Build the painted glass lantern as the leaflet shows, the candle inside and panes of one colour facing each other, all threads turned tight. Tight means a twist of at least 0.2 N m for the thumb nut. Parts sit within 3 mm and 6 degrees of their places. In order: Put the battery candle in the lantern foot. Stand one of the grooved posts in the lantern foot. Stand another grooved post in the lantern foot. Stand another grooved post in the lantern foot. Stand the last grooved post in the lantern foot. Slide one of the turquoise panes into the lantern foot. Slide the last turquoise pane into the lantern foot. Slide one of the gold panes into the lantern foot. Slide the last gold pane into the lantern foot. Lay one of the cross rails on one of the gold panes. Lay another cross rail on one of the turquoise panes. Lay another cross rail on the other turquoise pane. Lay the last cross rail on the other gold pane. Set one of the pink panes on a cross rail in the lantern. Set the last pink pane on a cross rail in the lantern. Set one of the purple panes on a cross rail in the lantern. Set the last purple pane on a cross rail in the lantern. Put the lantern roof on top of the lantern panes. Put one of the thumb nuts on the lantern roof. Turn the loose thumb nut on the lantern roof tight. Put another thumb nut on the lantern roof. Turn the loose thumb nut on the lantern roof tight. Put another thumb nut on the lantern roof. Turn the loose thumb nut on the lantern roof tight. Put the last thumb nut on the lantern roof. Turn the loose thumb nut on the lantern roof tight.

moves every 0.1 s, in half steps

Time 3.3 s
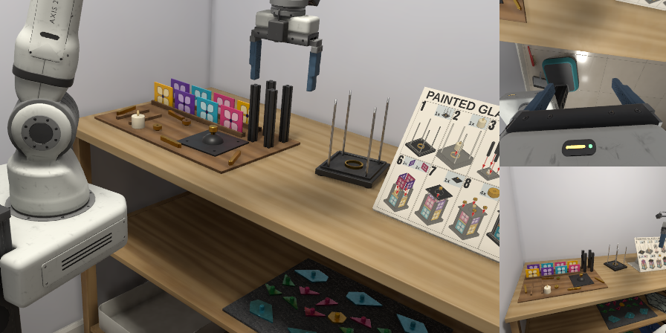C523 R520577538500600500586500449110e430496521

hold
B504500502
B513500508
B525500516
B536501526
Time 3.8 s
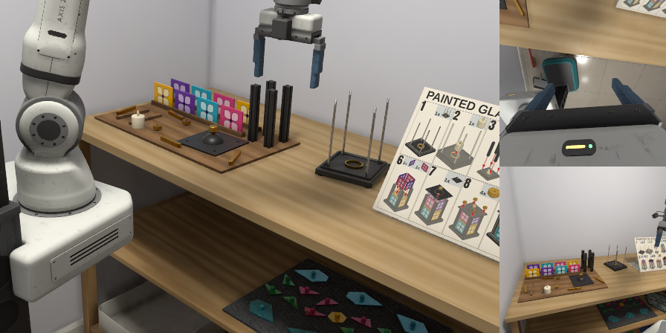C523 R522577545500600500587500451110e432496526

B542501533
R500500503 B542501535
B537501533
B528502528
B516502519
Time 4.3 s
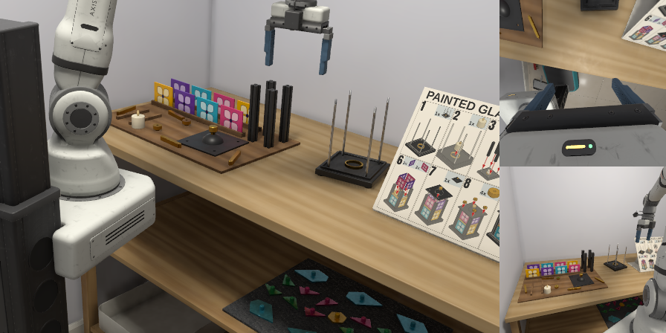C523 R528578570500600499591500458110e440496544

B509503502
R500498494 B510504482
B516503460
R503502503 B522502434
R501502499 B527502414
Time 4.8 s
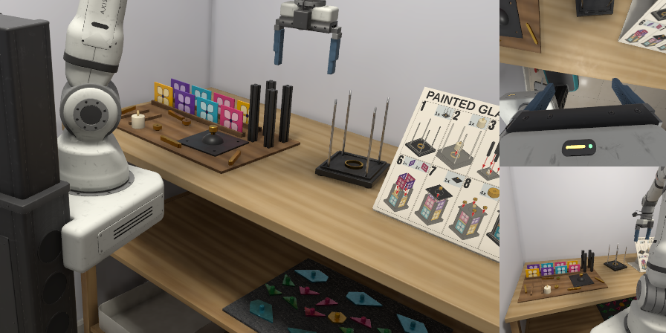C523 R534577570500600500588500453110e444496550

B529500403
R501500499 B527500397
B523500402
B518499419
B510497445
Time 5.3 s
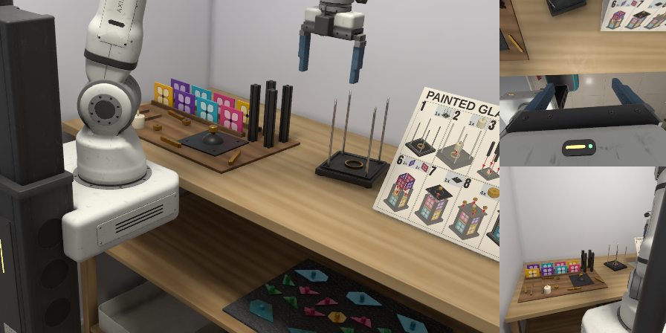C523 R544577556500600500577500436110e453496555

R500500500
R497500500
hold
R502500504
hold
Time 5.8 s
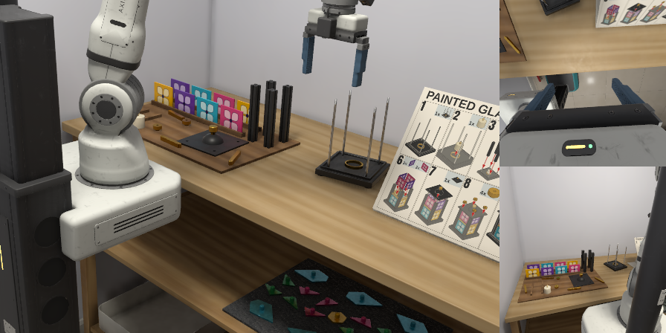C523 R545577553500600500575500433110e454496554

hold
hold
hold
hold
hold
R485484516 B500500500
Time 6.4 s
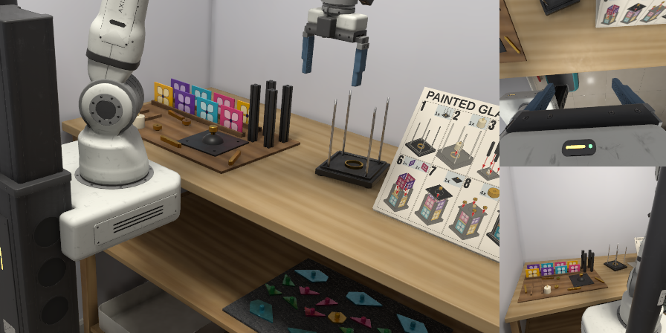C523 R544577553500600500575500433110e454496554

R468474541500500500460
R441482574500500500460
R422504594500500500460
R414522606500500500460
R412532609501500501460
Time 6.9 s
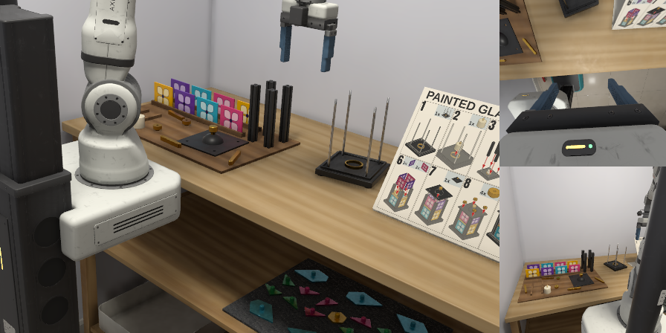C523 R530576571501600499574499433090e440495556

R413538608501500501465
R414542606
R414544606
R414546606
R414548606
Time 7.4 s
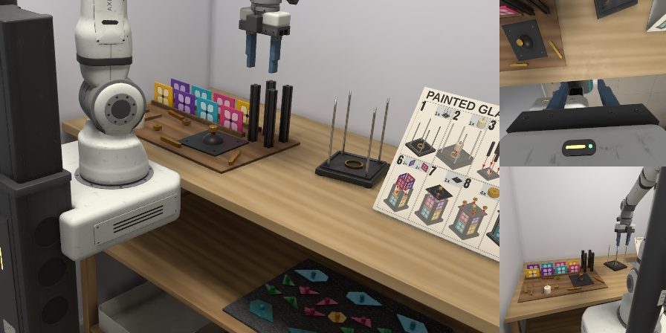C523 R509586598501600499574499433055e433495554

R413548605
R413548605
R413548602
R413548602
R410548602
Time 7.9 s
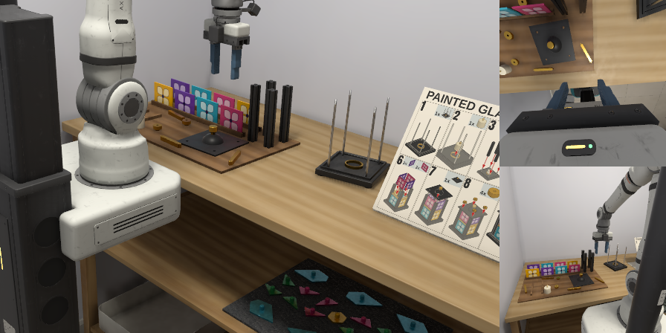C523 R488598624501600499575499433055e437495559

R409548601
R406548598
R403548595
R401548594
R398548591
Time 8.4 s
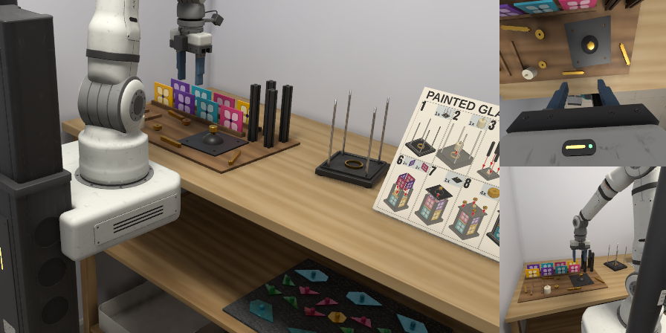C523 R464610648501600499575499433055e441497576

R395548586
R391550579
R388552576
R389560572
R398566564
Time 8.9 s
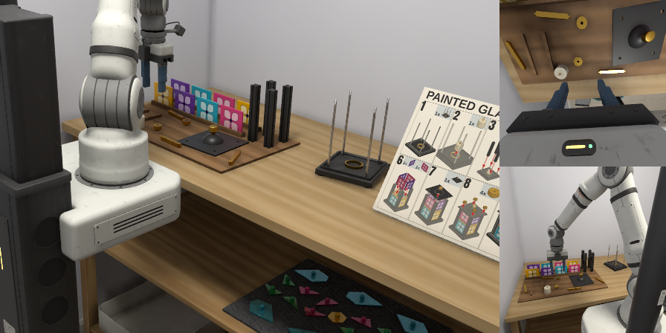C523 R437623668501600499575499433055e435504597

R424570548501502501500
R455562529
R481540512
R493516505
hold
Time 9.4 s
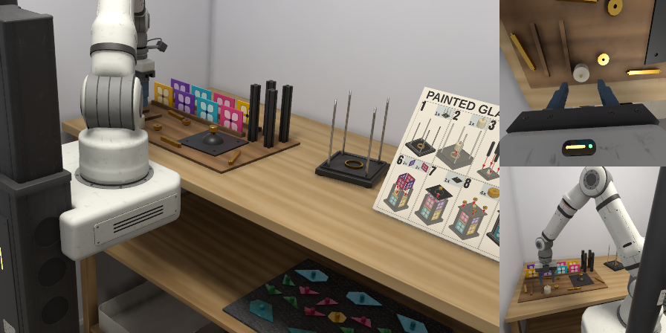C523 R426635675501600500574499433055e430510609

hold
hold
R505518507
R506534511
R506548511499500501500
R503550506
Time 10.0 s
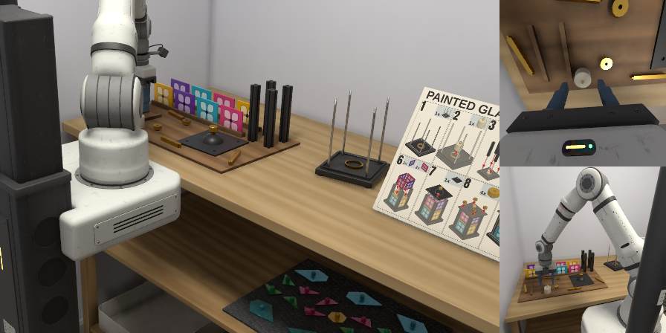C523 R427641677500600500574500433055e430513613

R500548500
R499542499
R500526500
hold
hold
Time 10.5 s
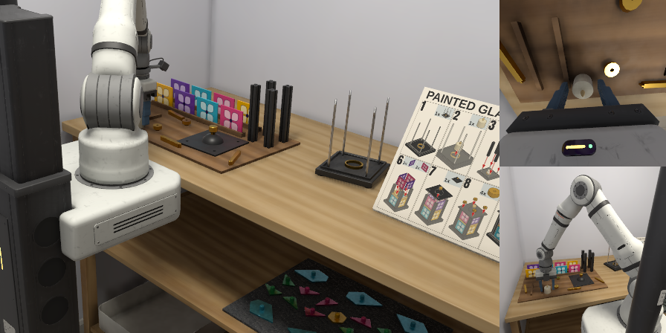C523 R427649677500600500574500433055e430518618

R500498500500500500470
hold
hold
hold
hold
